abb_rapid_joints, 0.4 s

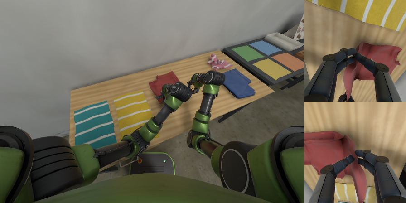R joints 14 17 118 26 -94 155, 578 -284 936, 12 5 -99, -91 -39 -13, 0, tips 0 -9 143, 12 8 144, -12 9 145. L joints -49 25 108 -51 -108 -130, 485 -86 948, 14 6 -99, 87 47 16, 0, tips 0 6 142, 12 -7 145, -12 -7 145. Torso joints 538. Base. Head 0 57. Camera 103 -2 1530, 54 0 -84, 0 -100 0
T_ROB_R: MoveAbsJ [13.9,17.5,117.8,26.2,-93.7,155.0], vmax, fine, tool0;
T_ROB_R: g_MoveTo 0.0;
T_ROB_R: Set_thumb [0.0,-8.7,142.9];
T_ROB_R: Set_index [11.5,7.5,144.5];
T_ROB_R: Set_middle [-11.5,8.6,145.3];
T_ROB_L: MoveAbsJ [-48.8,24.8,107.7,-50.5,-108.1,-130.1], vmax, fine, tool0;
T_ROB_L: g_MoveTo 0.0;
T_ROB_L: Set_thumb [0.0,6.1,142.2];
T_ROB_L: Set_index [11.5,-6.7,144.9];
T_ROB_L: Set_middle [-11.5,-6.7,144.9];
Set_torso [537.8];
Set_base [0.0,0.0,0.0];
Set_head [0.0,57.4];

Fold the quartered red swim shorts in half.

T_ROB_R: MoveAbsJ [9.7,25.5,109.9,22.6,-94.4,157.6], vmax, fine, tool0;
T_ROB_R: Set_thumb [0.0,8.6,133.4];
T_ROB_R: Set_index [11.5,-5.2,138.4];
T_ROB_R: Set_middle [-11.5,-5.7,138.6];
T_ROB_L: MoveAbsJ [-42.7,29.2,104.8,-47.3,-105.3,-134.7], vmax, fine, tool0;
T_ROB_L: Set_thumb [0.0,-9.7,133.5];
T_ROB_L: Set_index [11.5,6.6,138.5];
T_ROB_L: Set_middle [-11.5,6.8,138.6];
Set_base [-0.1,0.0,0.0];
